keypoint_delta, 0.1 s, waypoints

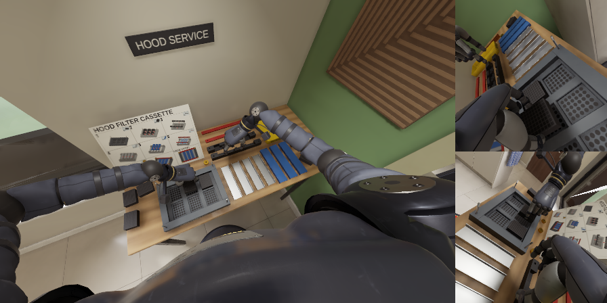R 29 609 388, 0 100 0, -93 0 -38, 42, tips 15 8 124, 15 86 125, 6 44 74, -10 40 66, -22 39 60. L -181 675 249, -13 99 4, -92 -11 -38, 33, tips 15 -14 124, 16 -78 126, 6 -45 62, -10 -42 56, -22 -42 51. Base. Head -18 58. Camera 747, 0 85 53, 100 0 0

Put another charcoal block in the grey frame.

R501499500495500497502500501t500500499i500500500m500500500r500501499l500500500 L498506501516502504488498492t501484498i501516498m500501501r500501501l500500500 B500500500 E499500
